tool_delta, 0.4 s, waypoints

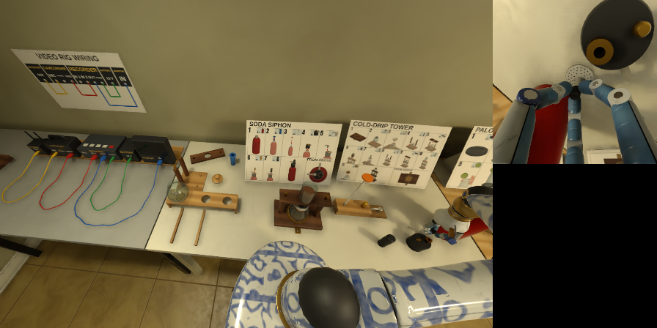R 741 733 261, 19 98 -4, -40 11 91, 12, tips 0 -13 147, 13 7 148, -12 7 148. Base. Camera 1601, 0 77 64, 100 0 0

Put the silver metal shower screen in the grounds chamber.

R500500481500500500488t500517490i478487484m522487484 B500500500
